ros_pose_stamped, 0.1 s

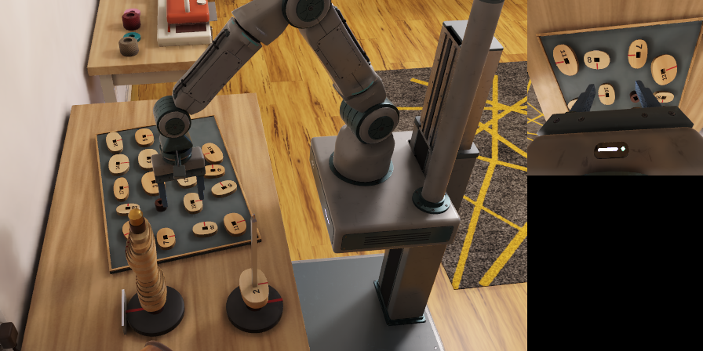R 516 120 91, -1 5 -100, 98 17 0, 74. Base. Camera 438 1070 1014, -9 -73 -67, -99 11 1
pose: {position: {x: 0.5158, y: 0.1198, z: 0.0913}, orientation: {x: -0.643, y: -0.765, z: -0.015, w: 0.018}}
gripper: {position: 0.0737}
base: {forward: 0.0000, left: 0.0000, turn_left: 0.000}

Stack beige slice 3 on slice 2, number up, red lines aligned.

pose: {position: {x: 0.5561, y: 0.0533, z: 0.0785}, orientation: {x: -0.631, y: -0.776, z: -0.002, w: 0.002}}
